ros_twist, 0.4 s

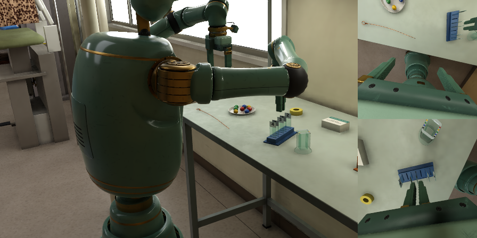R 551 -79 117, 0 0 -100, -92 -38 0, 8. L 403 85 255, 0 0 -100, 0 -100 0, 110. Camera -319 -1151 577, 38 86 -33, 90 -43 -7

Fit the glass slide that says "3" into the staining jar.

right_twist: {linear: {x: 0.002, y: 0.002, z: -0.016}, angular: {x: 0.00, y: 0.00, z: 0.00}}
right_gripper: {position: 0.009}
left_twist: {linear: {x: 0.000, y: 0.000, z: 0.000}, angular: {x: 0.00, y: 0.00, z: 0.00}}
left_gripper: {position: 0.110}
